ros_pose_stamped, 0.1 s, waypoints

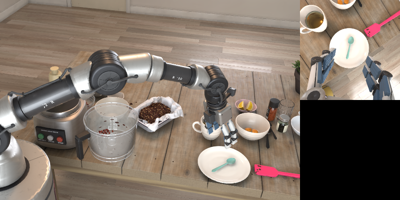R 722 -216 942, 31 -1 -95, -2 -100 0, 80. Camera -37 -861 1731, 47 68 -56, 83 -55 3
pose: {position: {x: 0.7217, y: -0.2162, z: 0.9419}, orientation: {x: 0.988, y: -0.008, z: 0.155, w: 0.002}}
gripper: {position: 0.0801}

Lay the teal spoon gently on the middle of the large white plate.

finished: true
